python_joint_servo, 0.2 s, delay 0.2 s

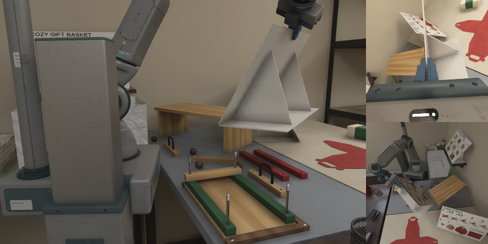R joints 74 23 -35 82 66 90 113, 155 -545 431, 79 -17 -59, -50 -72 -48, 3. Torso joints 605. Base. Camera -739 -210 350, 98 0 -20, 0 -100 -2
arm.servo_j([1.293, 0.396, -0.610, 1.439, 1.160, 1.564, 1.970])
arm.gripper.move(0.003)
torso.move(0.605)
base.move(0.000, 0.000, 0.000)

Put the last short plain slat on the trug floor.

arm.servo_j([1.227, 0.333, -0.544, 1.493, 1.067, 1.710, 1.854])
arm.gripper.move(0.000)
